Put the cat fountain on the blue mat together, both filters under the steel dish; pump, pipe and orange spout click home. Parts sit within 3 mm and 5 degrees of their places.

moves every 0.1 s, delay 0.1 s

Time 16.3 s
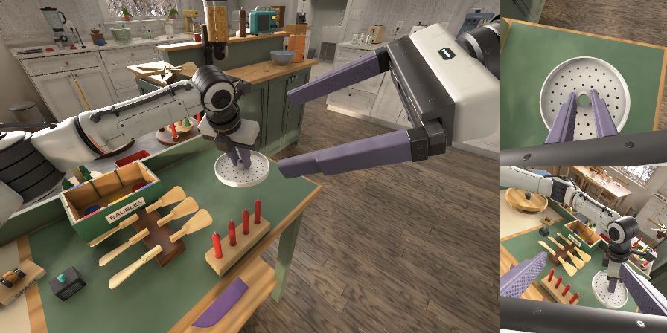C538 R511531314417549528519476595128e602562277 L492586367516591538592500461024e419541305 E505538

L472468466
L472469466
L471472464
L471475463
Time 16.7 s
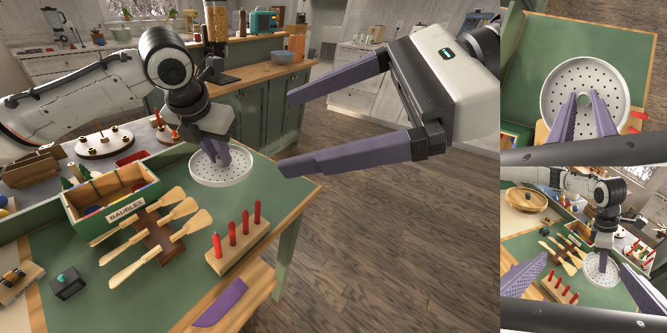C538 R511531314417549528519476595128e602562277 L479572352516591538592500461024e405536300 E505538

L472480466e473489483
L476486471
L483493479
L489497487
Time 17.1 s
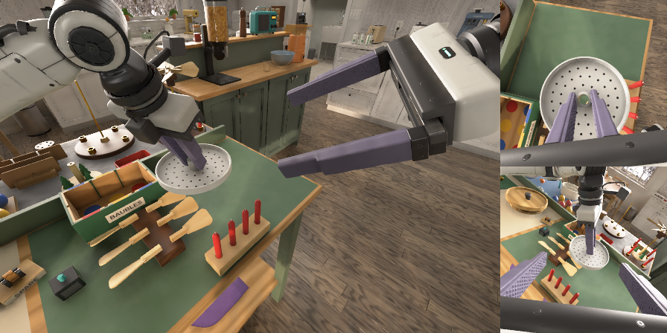C538 R511530314417549528519476595128e602562278 L468564338516591538592500461024e393532292 E505538

L495499494
hold
hold
B499500501
B492500509
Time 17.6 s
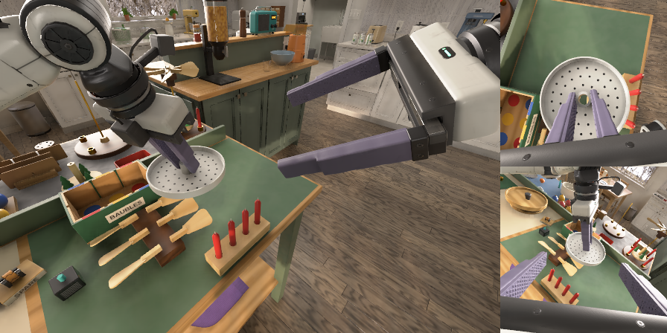C538 R511530314418549529519476595128e602562278 L466563336516591537592500461024e390531290 E505538

B479500524
L499499498 B465499540
R498499497 L498498497 B453498553
B446497562
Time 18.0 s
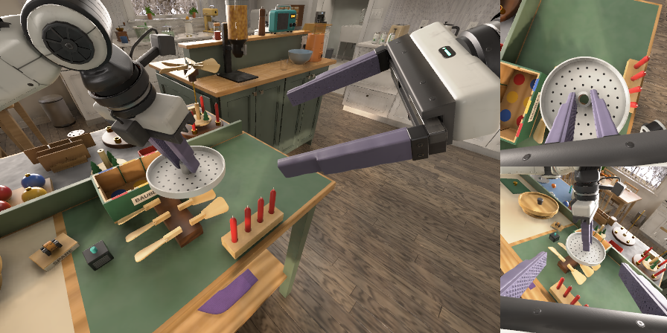C538 R511530314417549528518476595128e603562278 L466563336515591537592500461024e392531295 E505538

R499499499 L499499498 B443496566
B444496565
B449497559
B458498549
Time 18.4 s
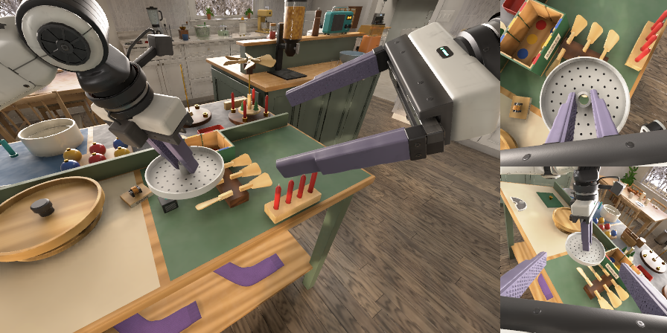C538 R510530314418549528518476595128e603562279 L466563335516591538592500461024e392532295 E505538

L502501502 B471499535
R502501502 B485499518
B496500509
R502501502 L502501502 B498500515
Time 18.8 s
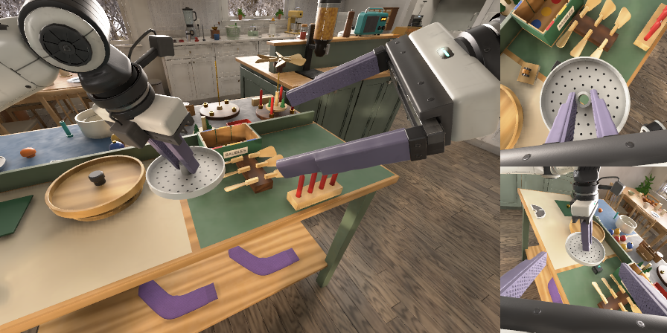C538 R510530314418549529519476595128e602562278 L466563336516591538592500461024e390532291 E505538

L500500500 B495500530
B491500546
R498500498 L498499499 B488500558
B486499564
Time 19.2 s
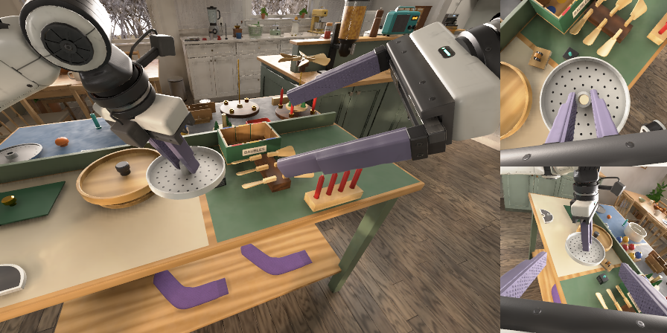C538 R511530314417549528519476595128e603562276 L466563335515591538592500461024e392532293 E505538

B486499566
L500499499 B487499564
B489499557
B491500545
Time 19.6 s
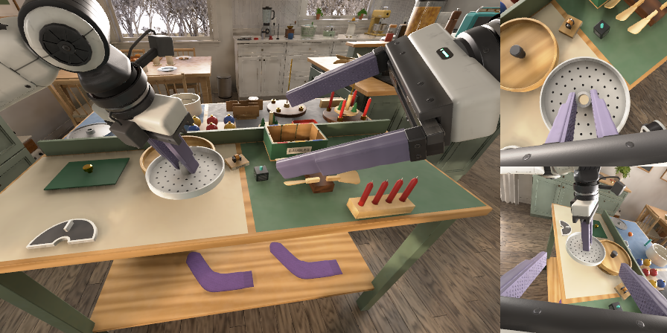C538 R510531314418549528519476595128e603562276 L466563335516591538592500461024e391532293 E505538

B494500531
L501500500 B497500515
R502500501 L502500501
hold
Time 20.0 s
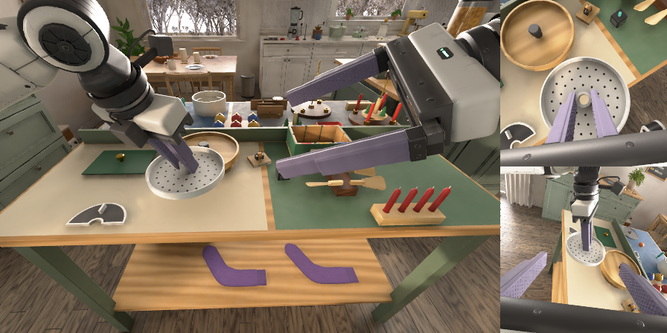C538 R510530314418549529519476595128e602562278 L466563335516591538592500461024e390532290 E505538

R501500500
hold
hold
hold
R501502508499503499460
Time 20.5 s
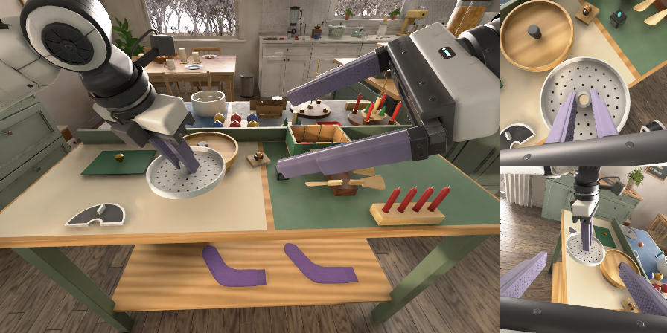C538 R511530314418549529519476595128e602562278 L466563336516591538592500461024e390532290 E505538

R503505519498507497460
R505513532496512495460
R507523542495517493460
R508532545493522492460
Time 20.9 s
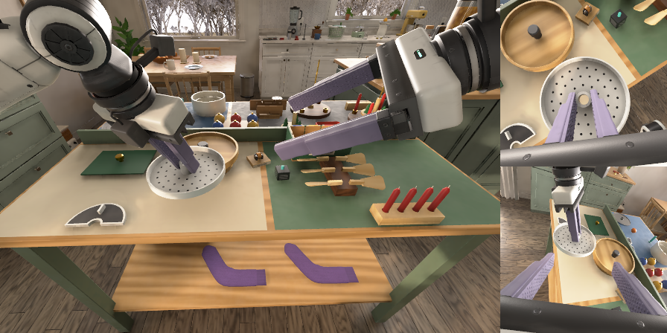C538 R512535324425555537530479593091e601559279 L466563336515591538592500461024e390532290 E505538

R509538545492524492476
R510541543491525493500
R510544540489526493500e483502510
R509544538489527494500
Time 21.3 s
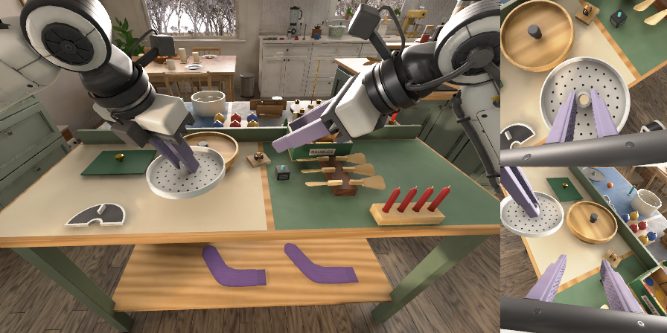C538 R516552344449569552560485579060e599558281 L466563336515591538592500461024e390532290 E505538

R509544537489527495500
R509544536488527496500
R509544536488526497500
R508544536488525499500
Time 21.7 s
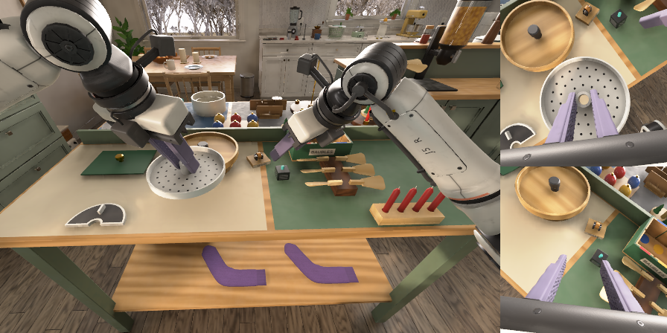C538 R520572360476582553586493551060e589558287 L466563336515591538592500461024e390532290 E505538

R507541536489524500500
R506535534490521500500
R505528530492517501500
R503519523496512501500
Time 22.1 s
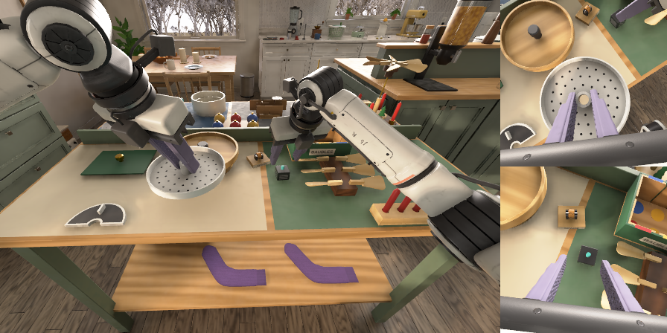C538 R524589375493590543598498521060e575556292 L466563336515591538592500461024e390532290 E505538

R502510514498507501500
R501504507
hold
R499500500
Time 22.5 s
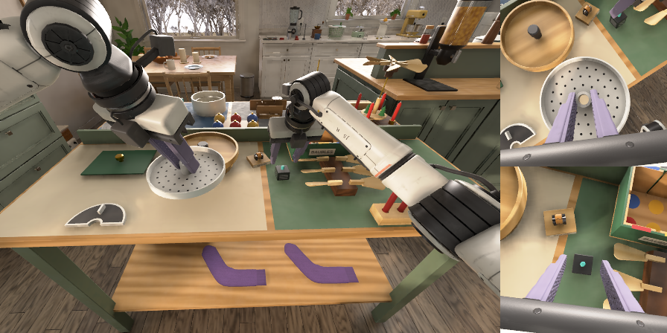C538 R525593381495591540599500512060e567553294 L466563336516591538592500461024e390532290 E505538

hold
hold
R500504500
R500508501
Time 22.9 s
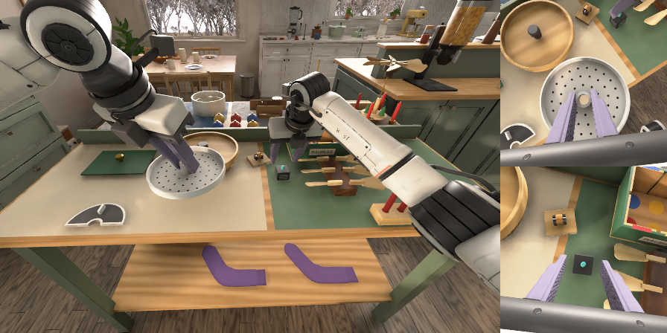C538 R524593381495591541599500512060e567554294 L466563336516591538592500461024e390532290 E505538

R500514501
R499519501
R500521501
R500519501
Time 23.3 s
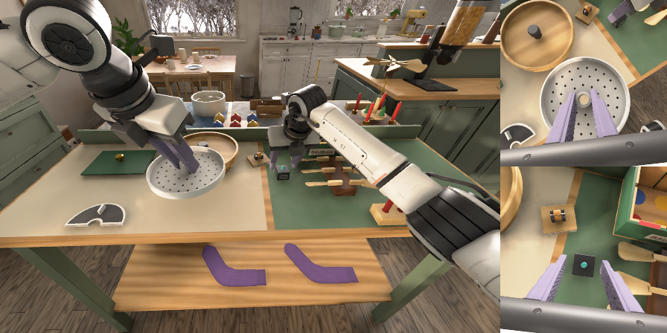C538 R524600381495591540599500512060e567556293 L466563336516591538592500461024e390532290 E505538

R500513501
R500508500
R500503500
hold
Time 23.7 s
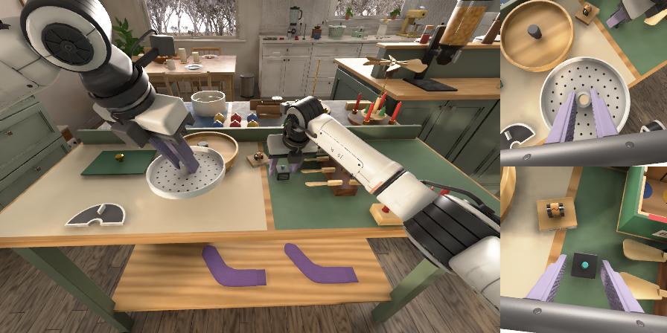C538 R524605382495591540599500512060e567559292 L466563336516591538592500461024e390532290 E505538

hold
R500500500500501500460
R500500500500501500460
R500500500500500500460
hold
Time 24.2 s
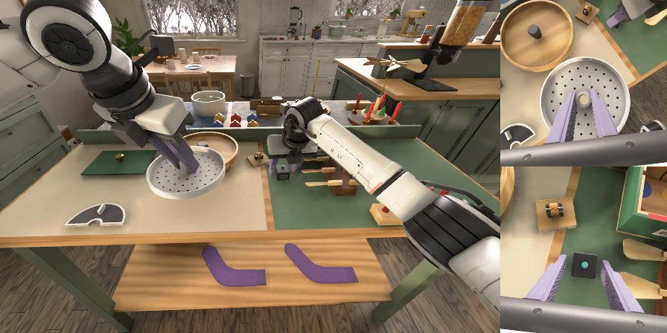C538 R524605382496591541599500511060e567559292 L466563336516591538592500461024e390532290 E505538

R500500500500500500460
R500500500500500500490
R500500500500500500490
R500500500500500500490
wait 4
R500492499
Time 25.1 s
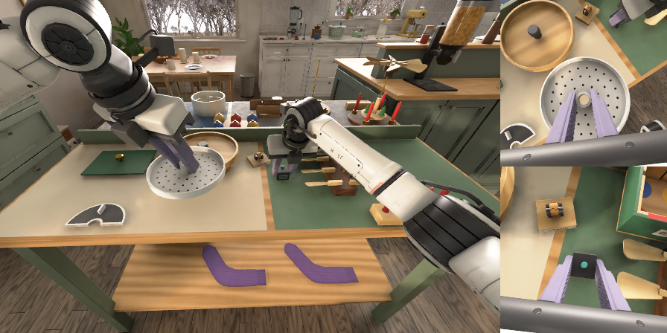C538 R524605382496591541599500511039e567559292 L466563336516591538592500461024e390532290 E505538

R500483497
R503470487e509496500
R505461476
R507457472
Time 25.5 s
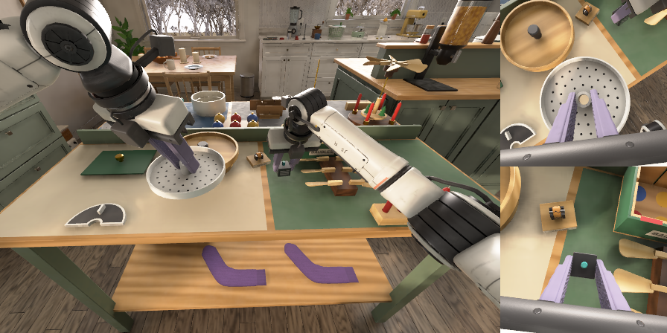C538 R525598379495591541599500511039e569558292 L466563336516591537592500461024e390532290 E505538

R506455471
R506460471
R506468473e518483499
R505481479e517486498
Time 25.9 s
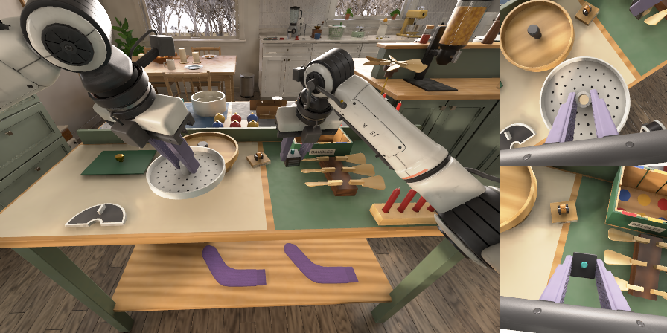C538 R527579367495591541599500511039e577554292 L466563336516591537592500461024e390532290 E505538

R503491485e512491498
R501497492e505497499
hold
hold
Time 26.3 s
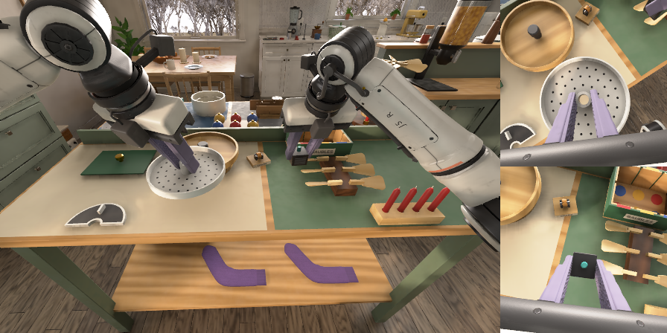C538 R529573360496591541599500511039e582550291 L466563336516591538592500461024e390532290 E505538

hold
B500500502
B500500509
B500500518
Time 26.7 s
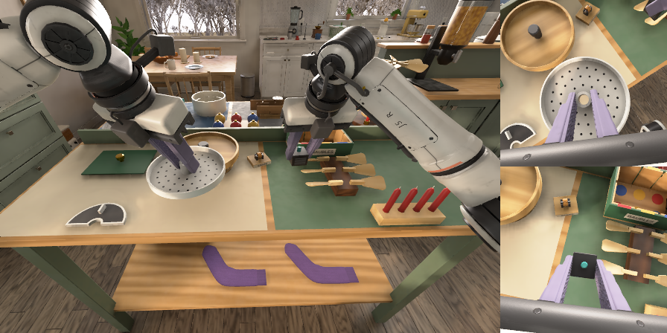C538 R529573360495591540599500511039e582550291 L466563336515591538592500461024e390532290 E505538

B500500528
R499500500 B500500537
L499500500 B500500545
B500500553
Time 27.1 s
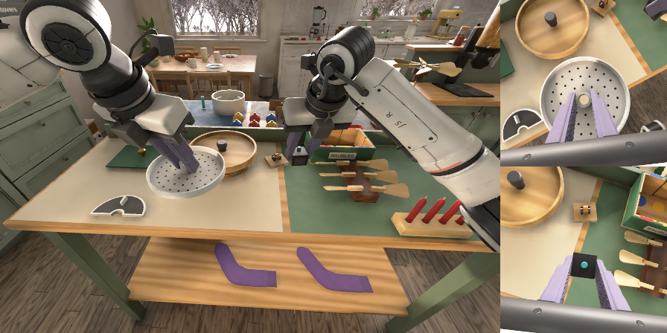C538 R529574360495591540599500511039e583550290 L466563336515591538592500461024e391532292 E505538

R499499500 L499500499 B499500560
B499500566
L499499499 B500500570
B500500574
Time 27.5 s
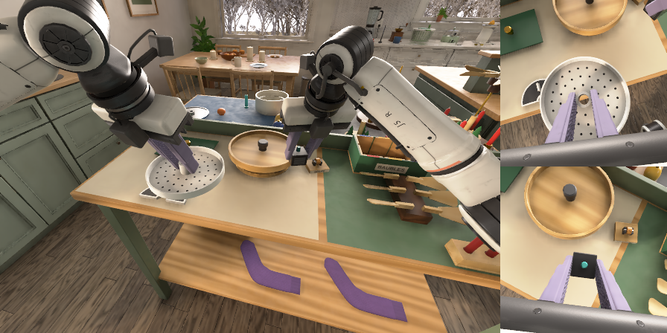C538 R528573360496591540599500511039e584550289 L466563335516591538592500461024e392532293 E505538

R500500500500499500500 B499500577
B499500579
B500500579
B500500577
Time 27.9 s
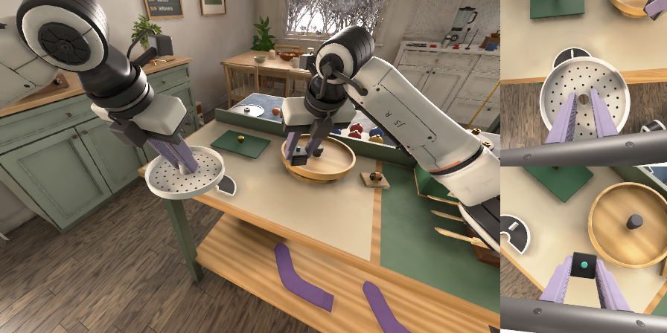C538 R528573360495591540599500512039e584550289 L466563335516591538592500461024e392532293 E505538

B499500575
B499500572
B500500568
B500500562
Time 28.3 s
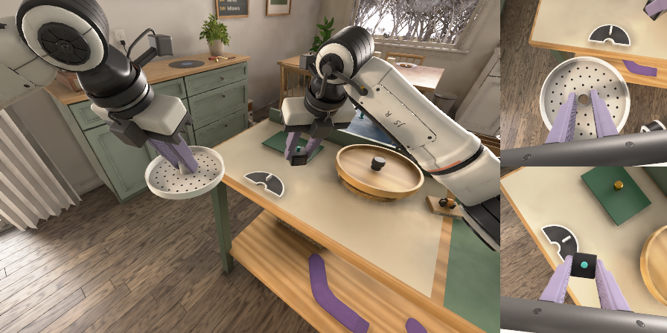C538 R528573360495591540599500512039e584549289 L466563335516591538592500461024e392532293 E505538

B500500556
B500500549
L501500500 B499500540
R501500500 B499500531
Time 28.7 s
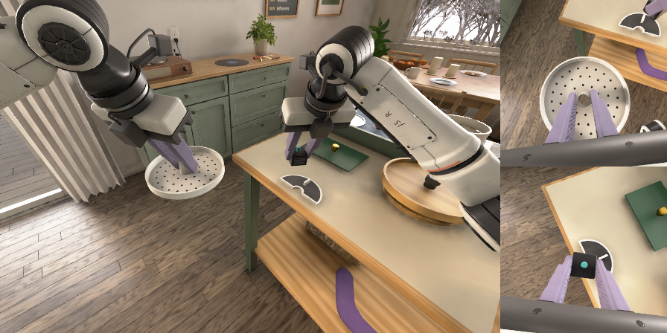C538 R528573360495591540599500512039e583549290 L466563335516591538592500461024e391532291 E505538

B500500523
R501500500 B500500514
R502500500 L501500501 B501500506
B506500506
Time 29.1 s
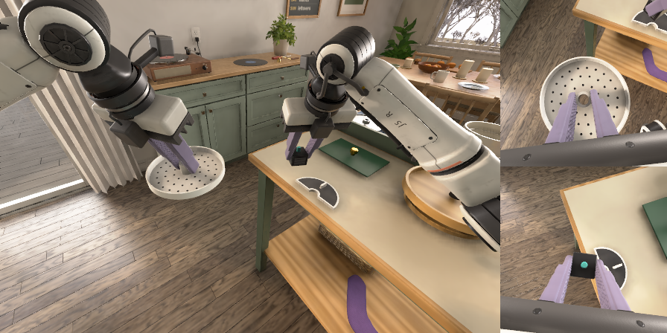C538 R529574360495591540599500512039e582550291 L466563335516591538592500461024e390532290 E505538

B515500514
R499501501500501500500 B524500525
R498501502 L499501501 B532501535
R498501501 L499500500 B540502543
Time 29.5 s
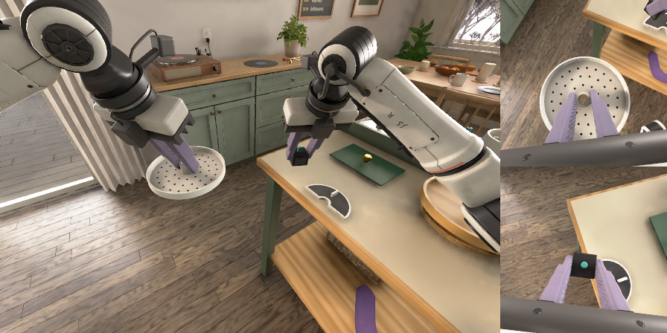C538 R529573360495591541599500511039e583550288 L466563336515591538592500461024e391532290 E505538

B547502551
B553503557
B559503562
R499499500500499500500 L499500500 B563504567
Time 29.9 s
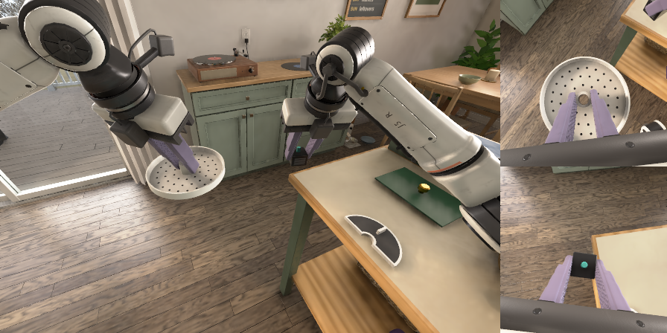C538 R529574360495591541599500511039e583550286 L466563335515591538592500461024e391532289 E505538

B565504571
R499500500 B566505572
B567505572
L499500500 B567504571
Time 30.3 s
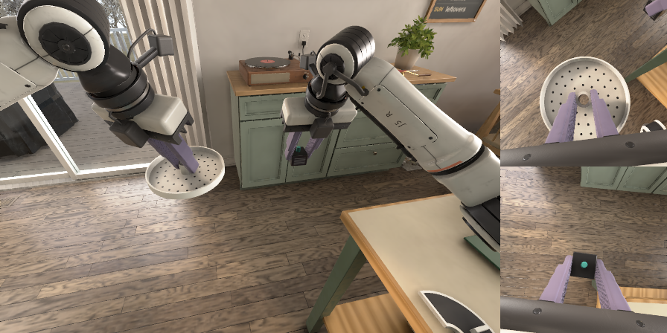C538 R528573360495591540599500512039e584550285 L466563335516591538592500461024e391532289 E505538

B564504570
B561504566
B557504561
B552503556
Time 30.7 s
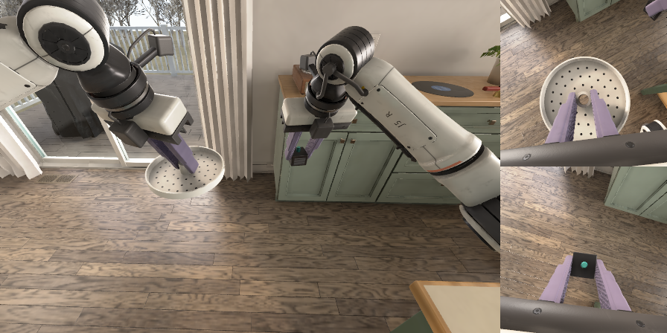C538 R528574360495591540599500512039e583550286 L466563335516591538592500461024e391532289 E505538

B545502549
L501499499 B538501541
B530501533
R501499499 B522501524
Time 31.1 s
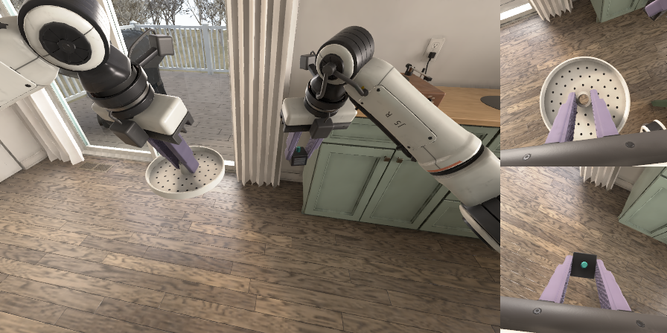C538 R528574360495591540599500512039e583550288 L466563335516591537592500461024e390532289 E505538

B513500514
R502499499 L501499499 B505500505
B502500499
R500499499 B505500495
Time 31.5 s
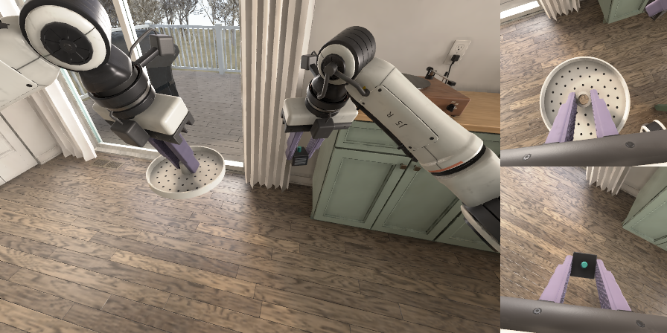C538 R529574360495591540599500512039e582550291 L466563336516591537592500461024e390532290 E505538

B509499491
B513499488
B517500485
B521500482
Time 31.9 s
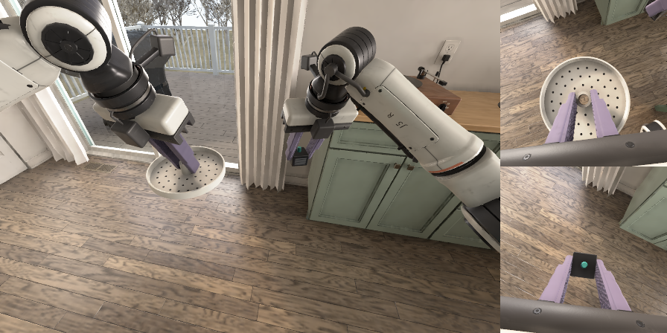C538 R529574360495591541599500512039e582550291 L466563336516591538592500461024e389532289 E505538

B524500479
R501500500500501500500 B527499476
B530499473
R501500500 L501500500 B534499469
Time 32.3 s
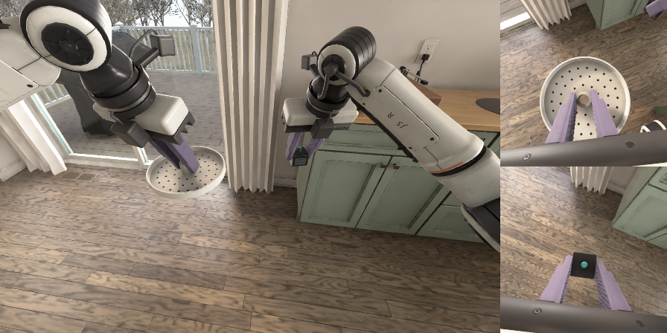C538 R529573360495591541599500511039e581550290 L466563336516591538592500461024e389532287 E505538

B537499466
B540499464
B542499462
B545498459
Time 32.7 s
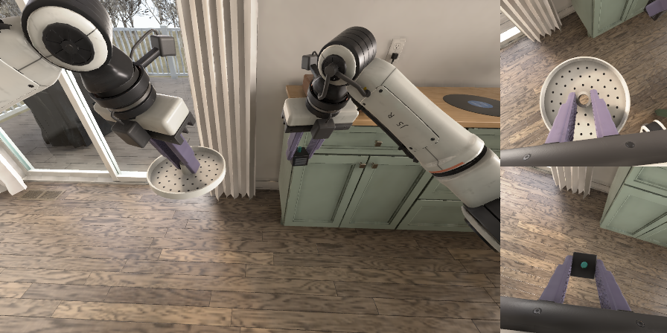C538 R529573360495591541599500511039e581550290 L467563336516591538592500461024e389532286 E505538

B549498456
B552498453
B554497451
B556497449
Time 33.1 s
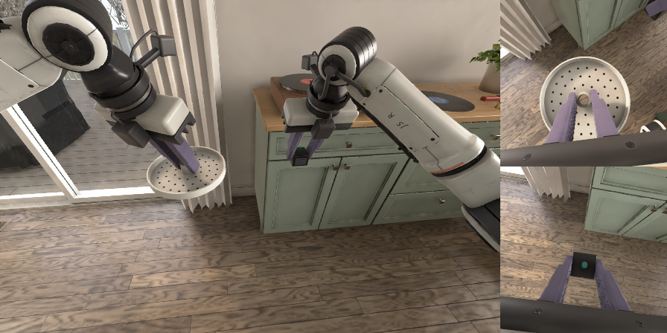C538 R529574360495591541599500511039e581550290 L467563335516591537592500461024e388532285 E505538

L501499500 B558497447
R501500500 B560497444
B562497443
B565497441
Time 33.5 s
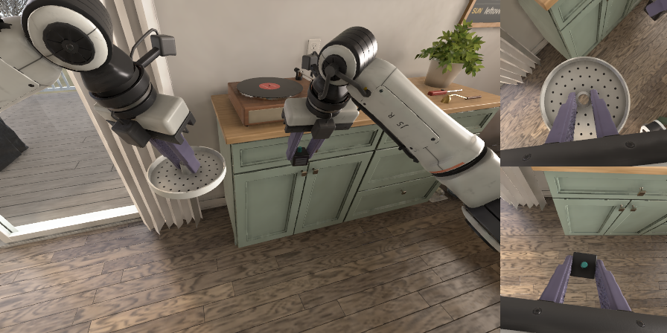C538 R529573359496591541599500511039e581550289 L467563336516591537592500461024e388532284 E505538

B567496440
B568496438
B569496437
B570496436
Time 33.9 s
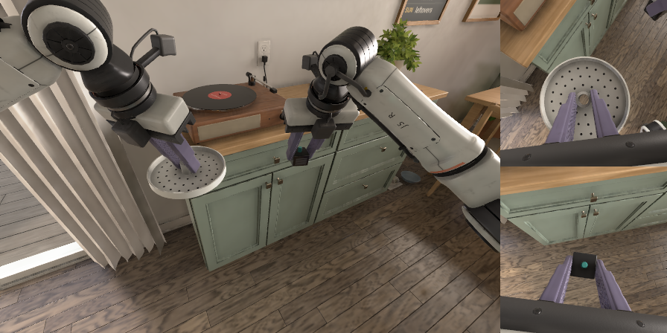C538 R529574359495591541599500511039e580550289 L467563336516591537592500461024e388532284 E505538

B571496435
L501500500 B572495434
B573495434
B573495433
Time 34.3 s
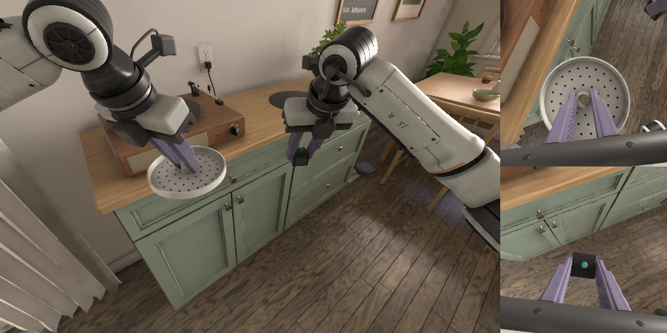C538 R529573359495591541599500511039e580550289 L467563336516591537592500461024e388532283 E505538

B574496433
B574496433
B574495432
B574495432
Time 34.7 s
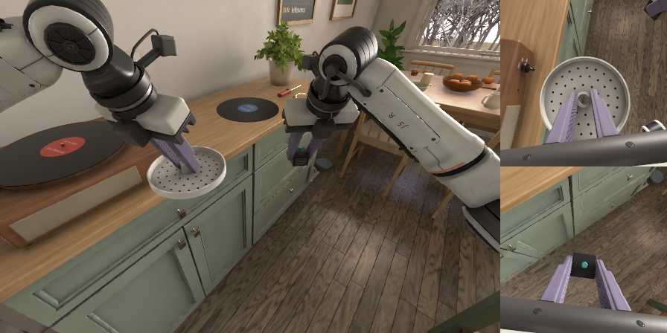C538 R529573359495591541599500511039e581550289 L467563336516591537592500461024e388532283 E505538

B573496433
B573496434
B572495434
B571495435
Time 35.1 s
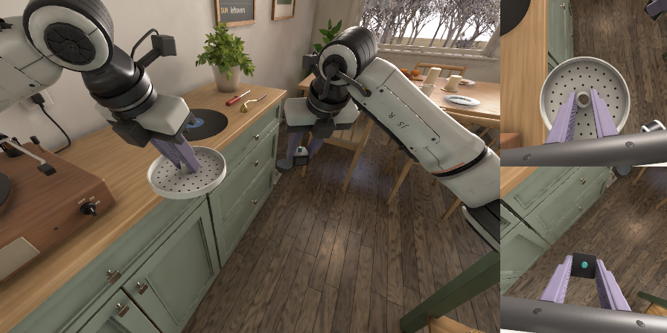C538 R529573359495591541599500511039e581550289 L467563336516591537592500461024e388532284 E505538

B570496436
B569496437
B568496438
B566497440
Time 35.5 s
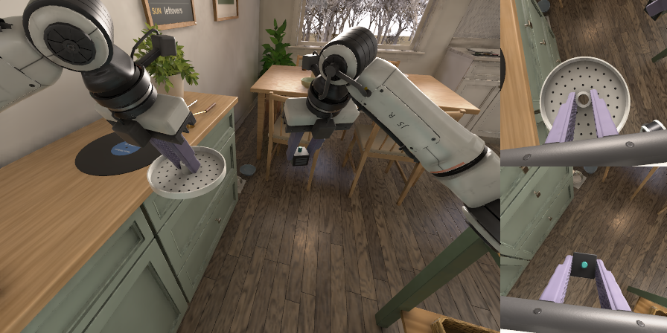C538 R529573359495591541599500511039e581550289 L467563336516591537592500461024e388532284 E505538

B564497441
B563497443
B561497445
B559497447
